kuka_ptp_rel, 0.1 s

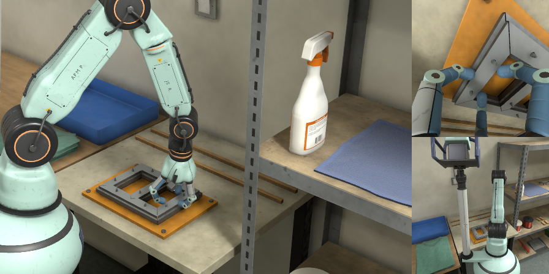R joints 6 26 129 20 22 -138, 337 -10 40, -4 11 -99, -39 91 12, 44, tips 0 -18 138, 29 20 135, -30 20 135. Torso joints 273. Base. Camera -284 -1432 1059, 39 79 -47, 90 -44 1

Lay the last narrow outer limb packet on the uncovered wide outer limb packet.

GRIP(45.1)
SET_thumb({thumb_x 0.0, thumb_y -7.8, thumb_z 1.9})
